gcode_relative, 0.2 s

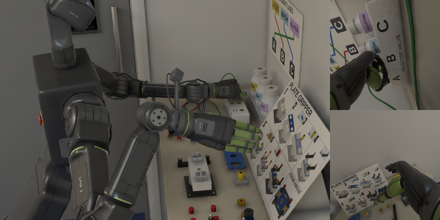R 371 -392 345, 67 51 -54, 64 -77 5, 96, tips 15 -12 123, 21 106 124, 4 106 125, -13 107 122, -28 104 102. L 688 328 61, 62 69 -37, -77 61 -15, 1, tips 17 -35 106, 19 -58 107, 6 -45 63, -10 -43 56, -22 -42 51. Base. Camera -57 -1398 967, 22 86 -46, 96 -28 -6

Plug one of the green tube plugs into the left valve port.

T1 G91 G1 X-0.1 Y-0.4 Z-0.1
T2 G91 G1 X-0.3 Y-0.3 Z0.3 A0.0 B0.0 C0.0 S4.0
T2 M100 (thumb) -1.3 9.4 2.3
T2 M100 (index) -0.9 -9.0 2.1
